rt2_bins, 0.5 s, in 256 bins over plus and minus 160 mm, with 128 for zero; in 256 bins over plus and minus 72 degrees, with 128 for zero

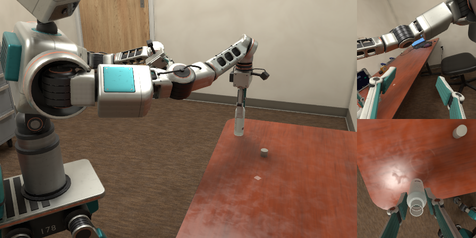R 792 -275 106, 1 0 -100, -73 -68 -1, 37. L 545 -50 236, -33 -94 -11, -75 33 -57, 90. Camera -41 -1330 700, 42 80 -43, 89 -46 -1

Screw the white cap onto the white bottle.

0 128 128 128 128 128 128 142 128 128 128 128 128 128 96
